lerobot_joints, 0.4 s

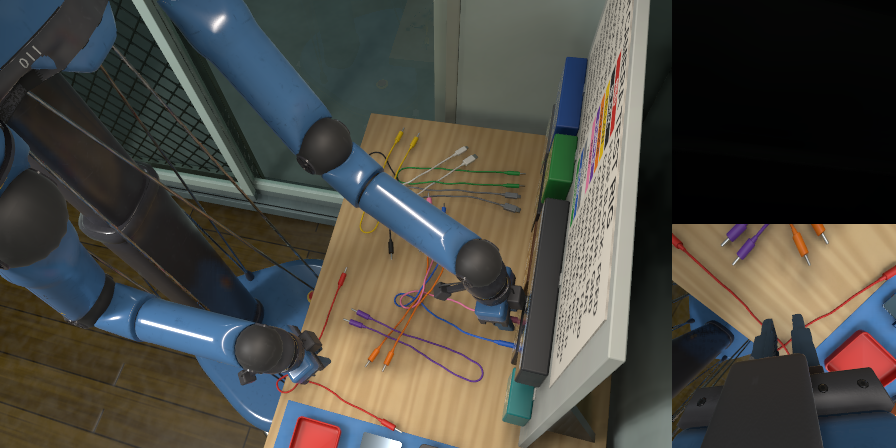R joints 1 -25 120 14 -84 -52, 320 -167 96, 18 23 -95, 78 -63 0, 20. L joints -24 34 49 -8 -67 26, 649 -3 99, 30 0 -95, 0 -100 0, 28. Torso joints 801. Base. Camera 599 -380 1156, -27 41 -87, 95 28 -16
{"right_j1.pos": 1.0, "right_j2.pos": -25.2, "right_j3.pos": 119.8, "right_j4.pos": 13.7, "right_j5.pos": -84.0, "right_j6.pos": -52.0, "right_grip.pos": 21, "left_j1.pos": -23.6, "left_j2.pos": 34.5, "left_j3.pos": 48.7, "left_j4.pos": -7.5, "left_j5.pos": -67.0, "left_j6.pos": 25.7, "left_grip.pos": 30, "t1.pos": 801.2, "forward.pos": 0.0, "left.pos": 0.0, "turn_left.pos": 0.0}

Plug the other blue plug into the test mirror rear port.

{"right_j1.pos": 1.0, "right_j2.pos": -25.2, "right_j3.pos": 119.8, "right_j4.pos": 13.7, "right_j5.pos": -84.0, "right_j6.pos": -52.0, "right_grip.pos": 21, "left_j1.pos": -23.7, "left_j2.pos": 33.9, "left_j3.pos": 50.2, "left_j4.pos": -7.5, "left_j5.pos": -68.0, "left_j6.pos": 25.6, "left_grip.pos": 30, "t1.pos": 801.2, "forward.pos": 0.1, "left.pos": 0.0, "turn_left.pos": 0.0}
